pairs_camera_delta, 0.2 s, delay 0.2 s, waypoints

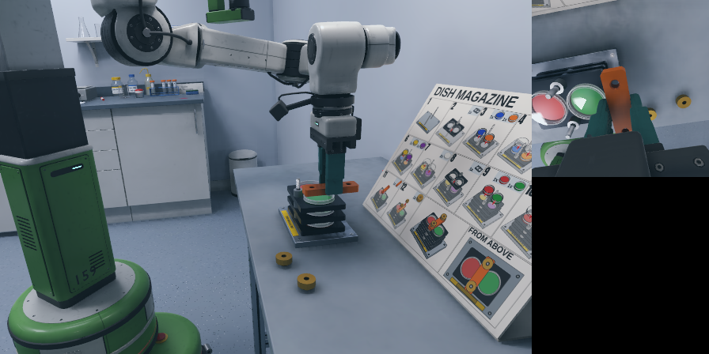R 113 12 632, 4 95 32, 16 31 -94, 25. Base. Camera 333, -4 -95 -31

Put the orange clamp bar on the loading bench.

position x=+16 y=+87 z=-35 rotation rx=-0.5 ry=+0.0 rz=-0.2 grip=-9 | base forward=+0 left=+0 turn_left=+0.0
